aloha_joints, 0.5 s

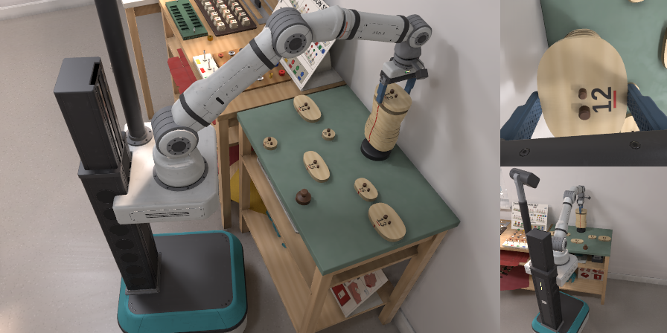R joints -12 45 60 0 75 85, 722 143 250, 0 0 -100, -96 -29 0, 88. Torso joints 486. Base. Camera 183 -897 1156, 6 65 -76, 100 -8 1
[-0.212, 0.788, 1.042, 0.001, 1.313, 1.488, 0.80, 0.486, 0.000, 0.000, 0.000]

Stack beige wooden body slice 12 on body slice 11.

[-0.215, 0.793, 1.078, -0.004, 1.267, 1.482, 0.70, 0.486, 0.000, 0.000, 0.000]
